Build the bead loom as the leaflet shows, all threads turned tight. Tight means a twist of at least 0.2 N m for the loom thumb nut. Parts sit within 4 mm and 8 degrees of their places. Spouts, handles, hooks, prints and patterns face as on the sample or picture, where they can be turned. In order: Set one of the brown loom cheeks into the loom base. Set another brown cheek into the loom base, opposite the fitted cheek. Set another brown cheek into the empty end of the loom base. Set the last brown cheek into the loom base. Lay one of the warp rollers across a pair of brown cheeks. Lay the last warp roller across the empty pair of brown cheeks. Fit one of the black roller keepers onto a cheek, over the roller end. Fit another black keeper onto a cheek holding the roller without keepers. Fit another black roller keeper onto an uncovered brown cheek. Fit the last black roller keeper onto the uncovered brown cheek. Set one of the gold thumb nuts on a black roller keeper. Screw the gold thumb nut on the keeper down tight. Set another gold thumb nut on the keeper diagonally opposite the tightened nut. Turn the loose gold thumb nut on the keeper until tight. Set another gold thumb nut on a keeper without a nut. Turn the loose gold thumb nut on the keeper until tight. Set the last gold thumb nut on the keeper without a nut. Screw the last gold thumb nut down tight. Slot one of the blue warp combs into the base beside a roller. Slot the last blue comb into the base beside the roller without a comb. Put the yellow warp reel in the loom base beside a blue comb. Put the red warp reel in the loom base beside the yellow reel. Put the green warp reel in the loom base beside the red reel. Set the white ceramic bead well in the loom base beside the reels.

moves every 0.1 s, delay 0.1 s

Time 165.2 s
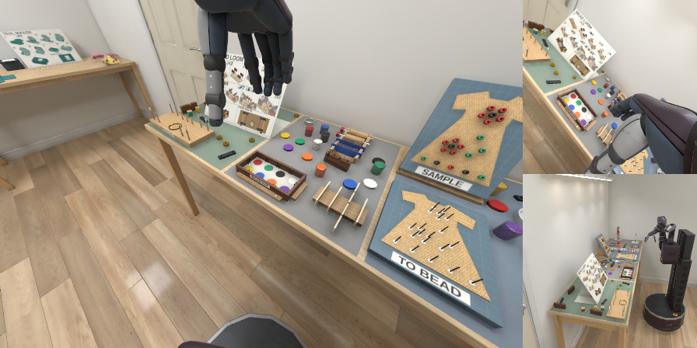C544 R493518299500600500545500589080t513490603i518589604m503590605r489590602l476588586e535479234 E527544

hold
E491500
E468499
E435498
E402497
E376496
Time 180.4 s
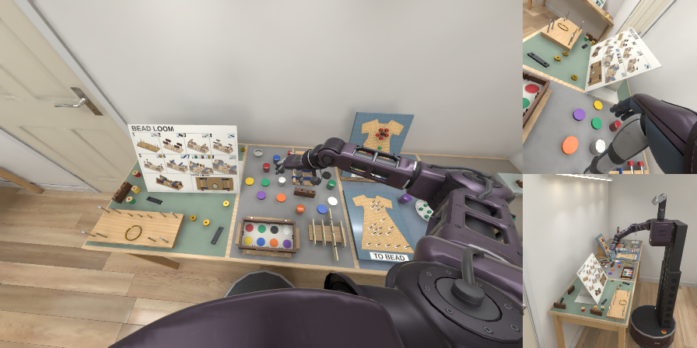C555 R523631337500600500414500550080t513490603i518589604m503590605r489590602l476588586e594573286 E492555

hold
hold
hold
hold
hold
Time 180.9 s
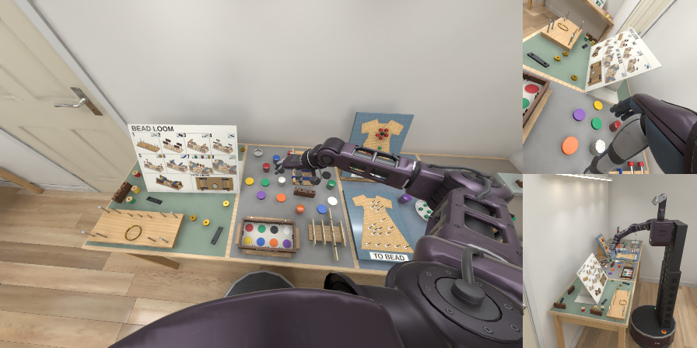C555 R523631337500600500414500550080t513490603i518589604m503590605r489590602l476588586e594573286 E492555

Rr500499500
Ri501500500m501500500r500483501l501493503
Ri502500500r501456489l503469505
Rm502500500r502447464l506449488
Rr502465455l505455464
Rr501488466l505478461
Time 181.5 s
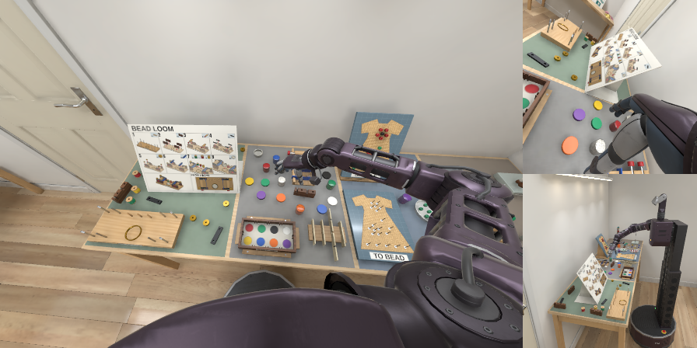C555 R523631337500600500414500550080t513490603i520589604m505590605r491538580l479543584e594573286 E492555

hold
Rr500500496
Rt500505501i500493501m500494500l500500497
R500501500500503500500t500512501i500485501m500488500r500500499
R503503500500507500500t500513501i500486501m500488500l500500499
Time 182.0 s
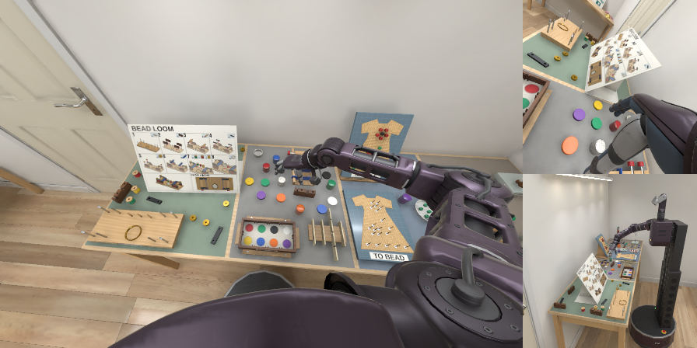C555 R523631337500600500414500551080t513492604i520584605m505586605r492534556l482533550e595573286 E492555

R507506501500513500500t500512500i500489500m500488500
R510508502500518500500t500512500i500489500m500488500
R512511503500523500500t500513500i500489500m500488500
R514513503500527499500t500503500i500498500m500495500
R515513504500528499500t500511499i500496499m500495499r500500499l500500499
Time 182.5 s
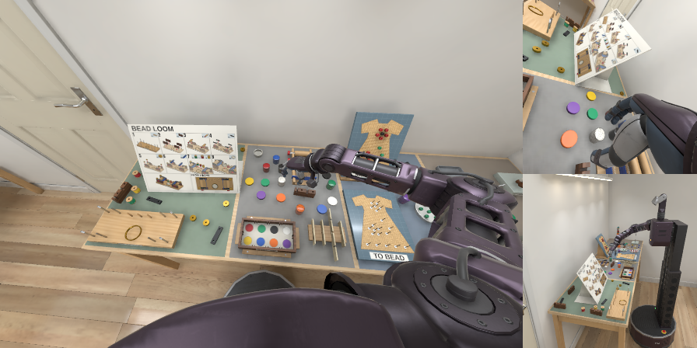C555 R528635338500600499432500573041t513512605i520565606m505567605r491534555l482533550e596576282 E492555

R515513504501528500500t500503500i500497500m500495500r501500500l501500500
R514513504501528500500t500504500r500500501
R514513503500529500500t501510498i500494499m500494499r500500499
R515513504500529500500t502524493i499487497m500489496r500500498l500500498
R515513504500528499500t500498500i500501500m500501500r499500500l499500500
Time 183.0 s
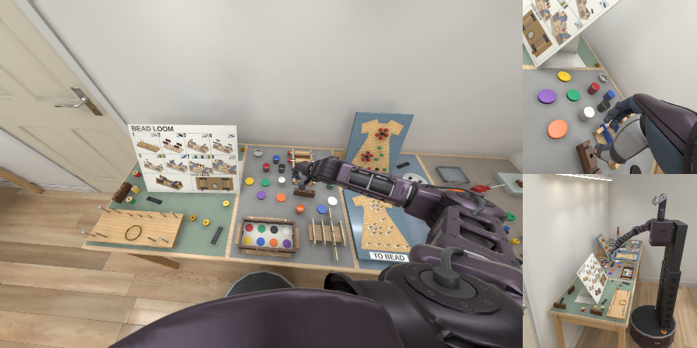C555 R536642340500600499475500597025t513522604i520559605m505559605r492534555l483533550e595583278 E492555

R514515503500526499500r500500501l500500501
R512517503500524499500
R509519502501519500500
R506519501501513500500e493509500
R503516500
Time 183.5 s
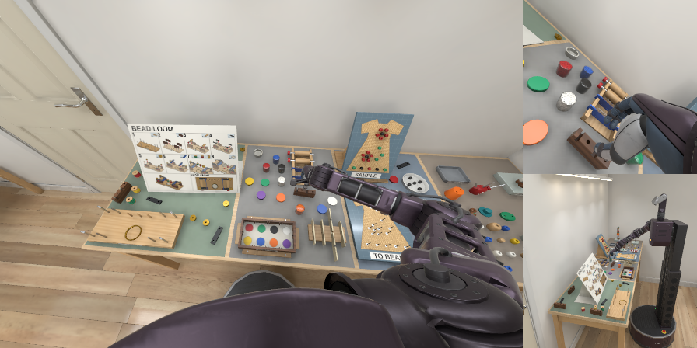C555 R542650342500600500515500599032t513517604i520562605m505562605r492534555l482533550e591590277 E492555

R501511500500502499500
R500506500
R499502500
R499500500500500500500
hold
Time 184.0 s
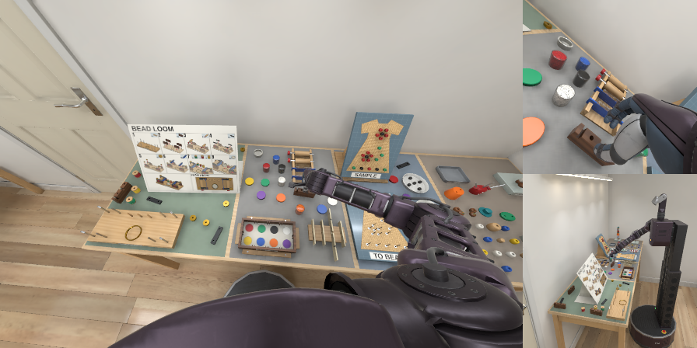C555 R543655342500600500518500598032t513517604i520562605m505562605r492534555l482533550e590591278 E492555

R499499499
R499501499
R500504499
R501511498
R501518498500501500500
R501521498
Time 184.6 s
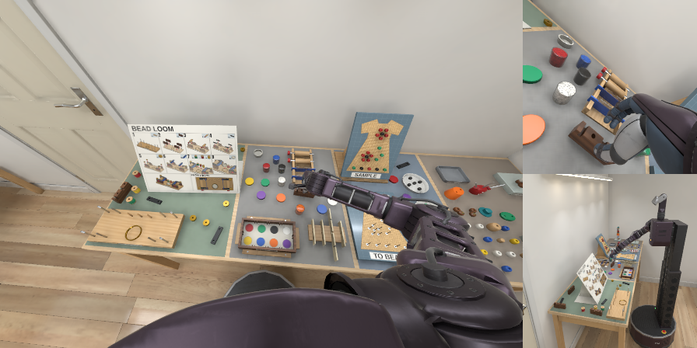C555 R544659342500600500519500598032t513517604i520562605m505562605r492534555l482533550e589593277 E492555

R500520499
R500515499
R499509499
R499504500
hold
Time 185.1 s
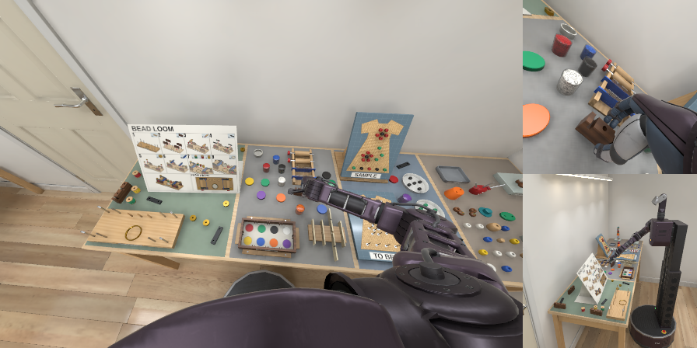C555 R544665342500600500519500598032t513517604i520562605m505562605r492534555l482533550e587596276 E492555

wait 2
Rt500505500i500495500m500495500
hold
Ri500495500
Rt500504500i500495500m500495500
Ri500495500
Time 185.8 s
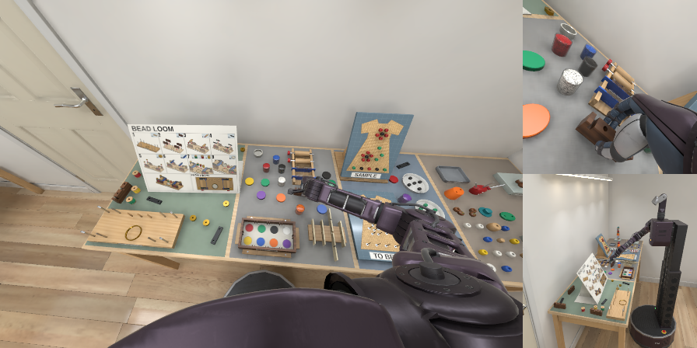C555 R544665342500600500519500598022t513521604i520556605m505557605r492534555l482533550e587596276 E492555

Rt500503500i500495500m500495500
Rt500503500i500495500m500495500
Rt500501500i500494500m500495500
Rt500503499i500498499m500499499
Rt501510497i499496498m500497498r500500498l500500498
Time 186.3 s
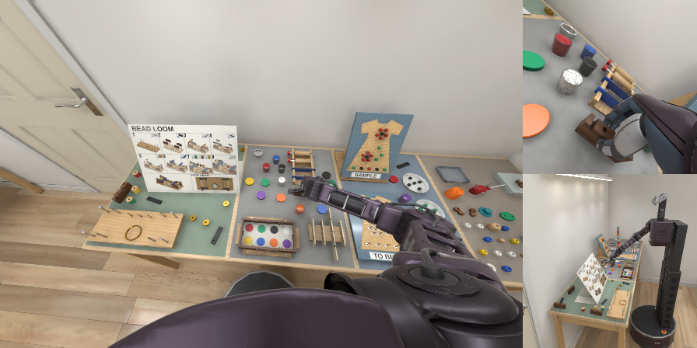C555 R544665342500600500519500598015t513523605i520550606m505551606r492534555l482533550e587596276 E492555

Rt501518494i499494497m499495497
Rt502518494i499492497m499493497r500500497
Ri499491497m499492497l501500498
Rt502516495r500500498
Ri498491497r500500498l501500498
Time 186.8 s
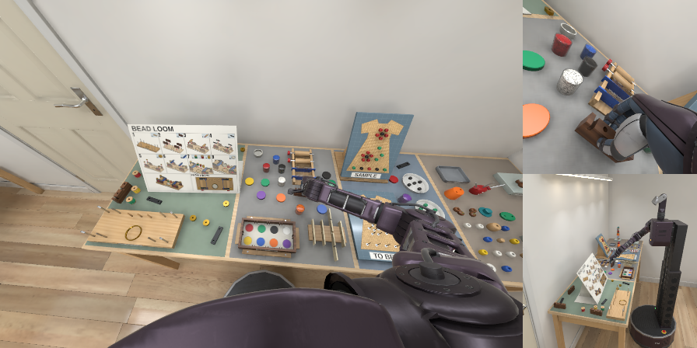C555 R544665342500600500519500598013t513525604i520551605m505551605r492534552l483533547e587596276 E492555

Rr500500498l500500498
hold
R499499499r500500498l500500498
R499494499
R500486499
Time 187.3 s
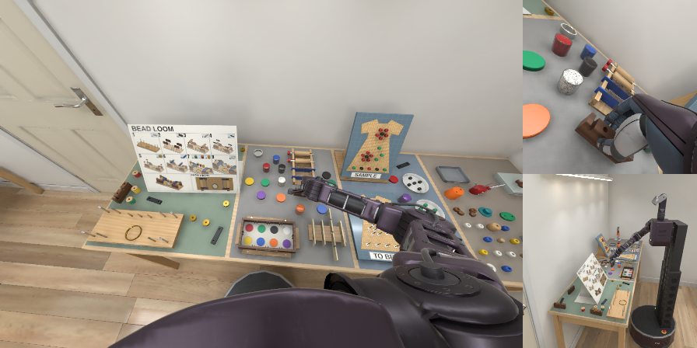C555 R544665342500600500519500598013t513525604i520550605m505551605r492533549l482533545e587596276 E492555

R500472500r500501498l500501499
R499460500
R499453500
R499452499e514478505
R499462499r499501499l500501499e511481505
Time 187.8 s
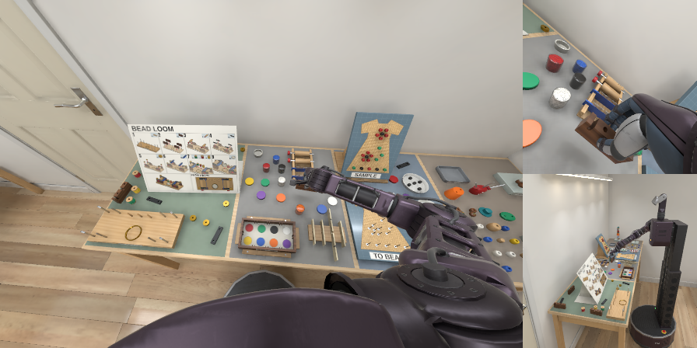C555 R544646342500600500519500598013t513525604i520550605m505551605r492534548l482534544e592588278 E492555

R499475499
R499488500
hold
hold
hold
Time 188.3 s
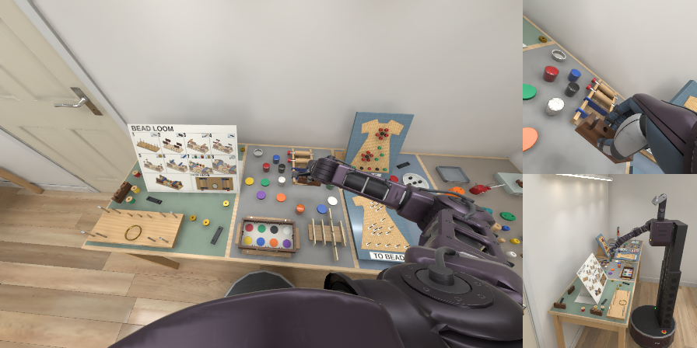C555 R544639342500600500519500598013t513525604i520550605m505551605r491535547l482535543e594585279 E492555

hold
hold
R499500499
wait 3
B500502500
B501506501
B501513502
B502521503
R497499499500500500500 B503529505
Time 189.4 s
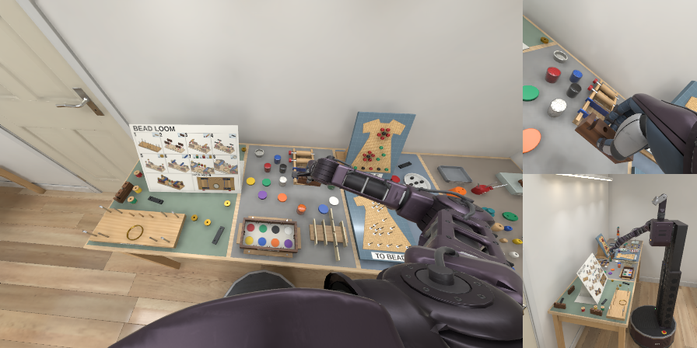C555 R543639342500600500519500598013t513525604i520550605m505551605r491535547l482535543e591585279 E492555

B504536506
R498500500 B504541506
B504546507
B505552508
B506558509
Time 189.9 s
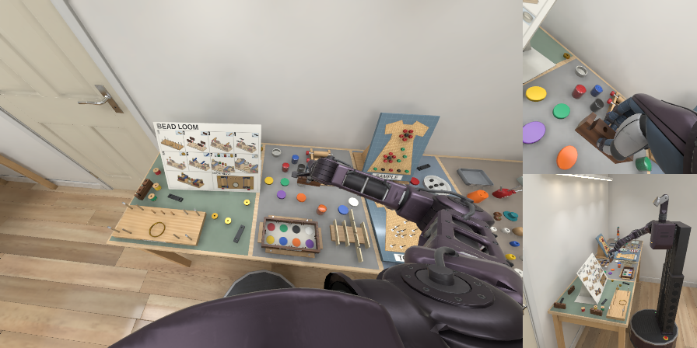C555 R543639342500600500519500598013t513525604i520550605m505551605r491535547l482535543e590585279 E492555

B506562510
B506564510
B506567510
Rt501516495r500501500 B506569511
B507571511
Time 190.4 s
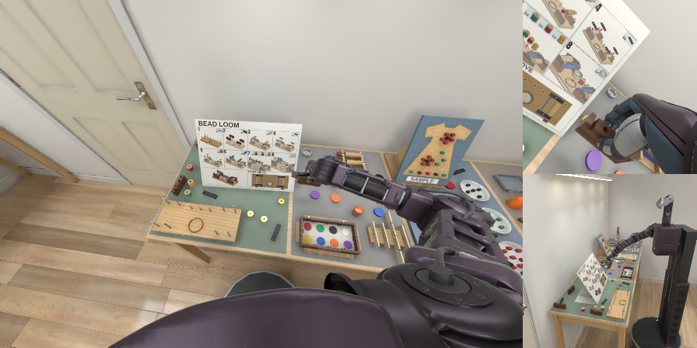C555 R544639342500600500519500598013t513525604i520550605m505551605r491535547l482535543e589585279 E492555

B507571511
B506571511
B506570511
B507569511
R499499499 B506565510
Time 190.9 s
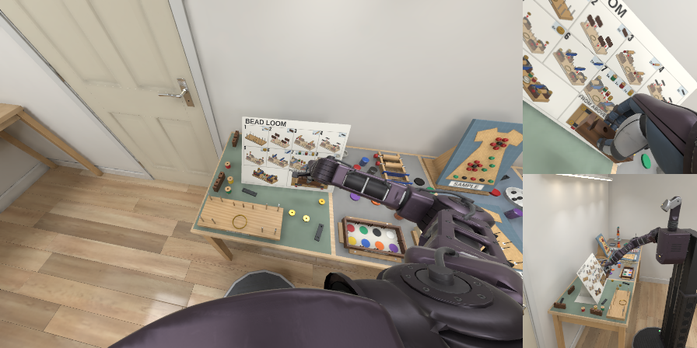C555 R544639342500600500519500598013t513525604i520550605m505551605r491536547l482535543e590585279 E492555

B506562510
B506558509
B505553508
B504549507
B504544507
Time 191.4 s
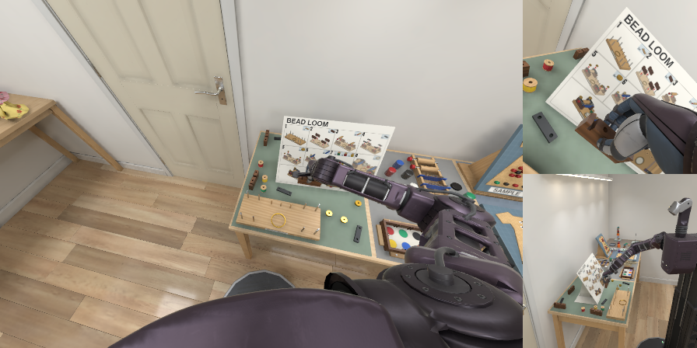C555 R545639342500600500519500598013t513525604i520550605m505551605r491536547l482535543e592585278 E492555

B504538506
B503530505
B503523504
B502517503
B501510501
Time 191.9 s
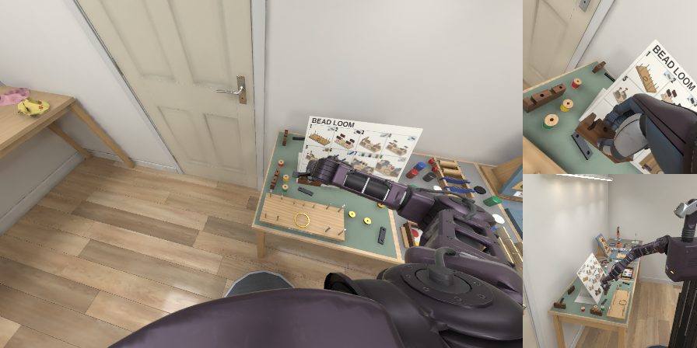C555 R545639342500600500519500598013t513525604i520550605m505551605r491536547l482535543e594585279 E492555

hold
hold
hold
hold
hold
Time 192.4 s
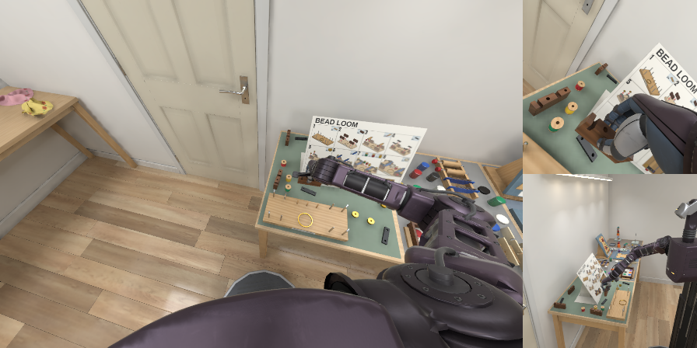C555 R544639342500600500519500598013t513525604i520550605m505551605r491536547l482535543e594585279 E492555

R503499496
R510499491
R520500484500501499500
R527500478501502499500
R535500472501503499500
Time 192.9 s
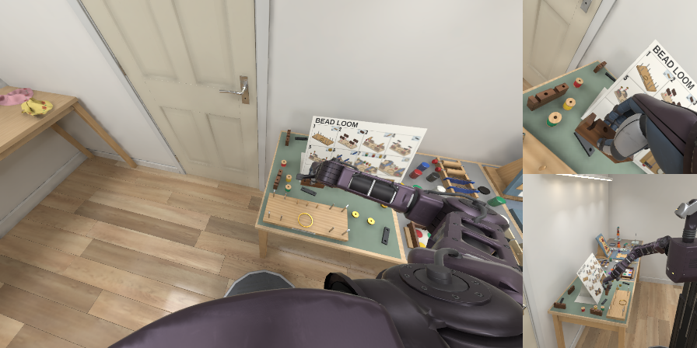C555 R550639338501600500520500598013t513525604i520550605m505551605r491536547l482535543e600581273 E492555

R539499468501503499500
R537499470
R532499474500502499500
R523500481
R515500487500501499500
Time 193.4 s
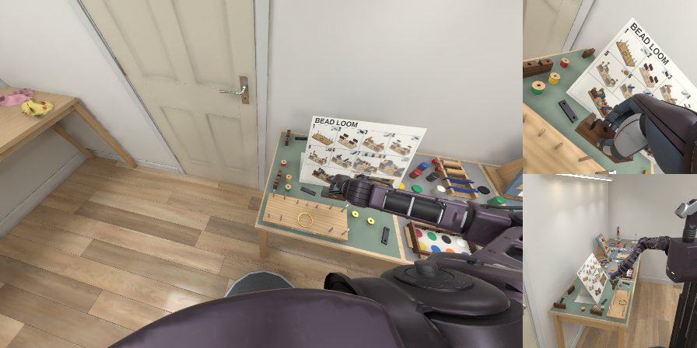C555 R567639324502600501524498597013t513525604i520550605m505551605r491536547l482535543e609566261 E492555

R507500493
hold
hold
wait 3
R499499501
hold
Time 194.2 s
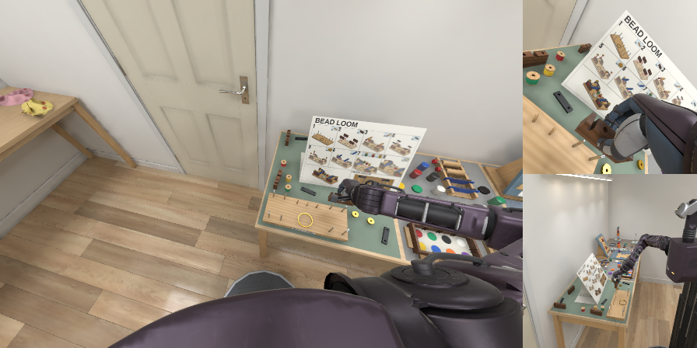C555 R570639322502600501524498597013t513525604i520550605m505551605r491536547l482535543e610564260 E492555

hold
R499500500
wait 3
R500501499
R500503499
R500505499500501500500
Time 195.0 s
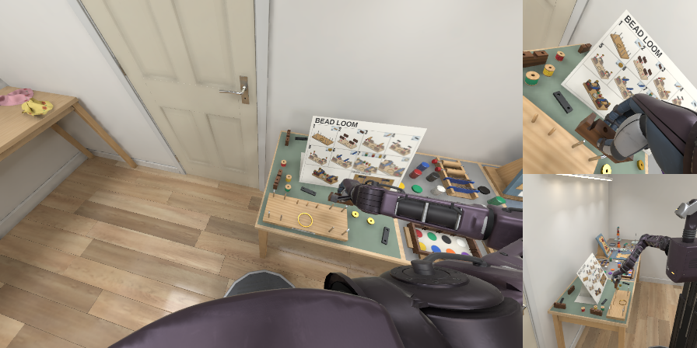C555 R571640322502600501524498597013t513525604i520550605m505551605r491536547l482535543e610564260 E492555

R499506500
R499506500
R499505500
R499505500
R499504500t500516495i498490497m500492496
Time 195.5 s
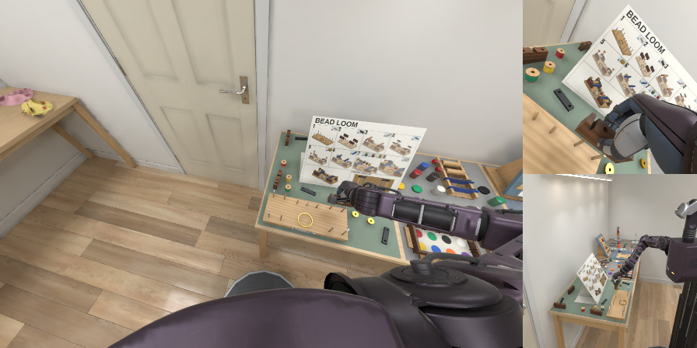C555 R571643322502600501525498597013t513525604i520550605m505551605r491536547l482535543e610566260 E492555

R499503500
R499503500
R499504500
R499505500
R499506499
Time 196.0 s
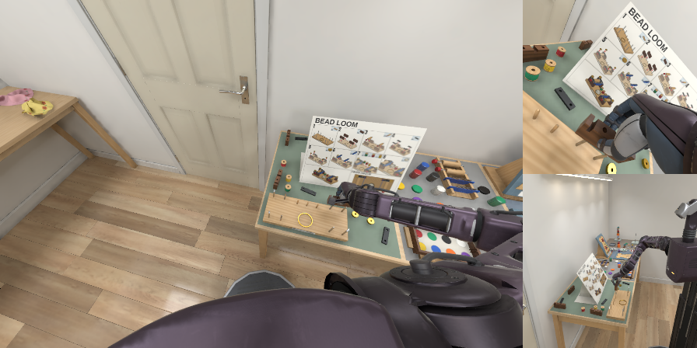C555 R571645322502600501525498597013t512525604i519550605m505550604r491536547l482535543e609568261 E492555

R500507499
R500507500
R500507500
R500500500
Rt502517495i499491496m500493497
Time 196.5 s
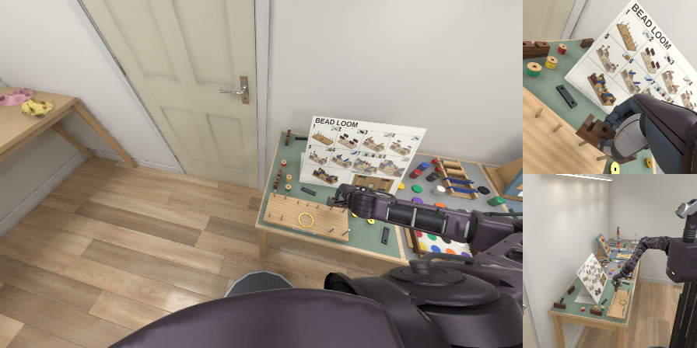C555 R571647322502600501525498597013t512524604i519550605m505550604r491536547l482535543e609569261 E492555

R499495500
hold
hold
hold
R500497500
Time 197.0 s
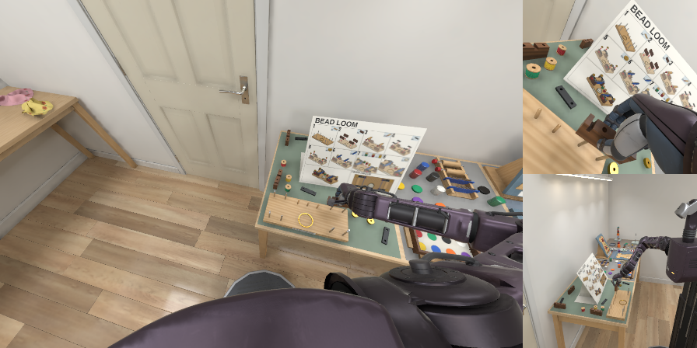C555 R571646322502600501525498597013t512524604i519550605m505550604r491536547l482535543e609569261 E492555

R500493500
R499489500
R499488500501500501500
R500491499501500504500
R501495498501500507500
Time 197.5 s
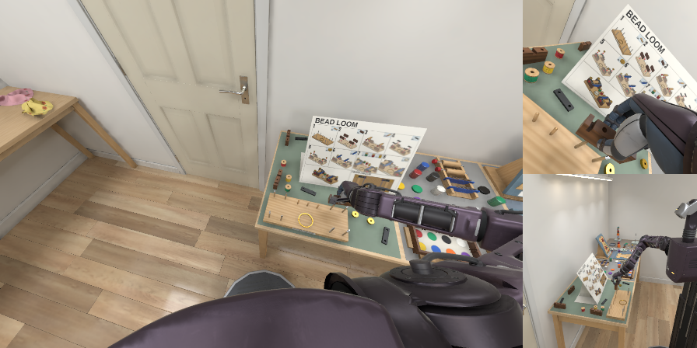C555 R571642322500600502525498597013t512524604i519550605m505550604r491536547l482535543e610565260 E492555

R502499498501501508500
R502500499502501507500
hold
R499500499500500502500
hold
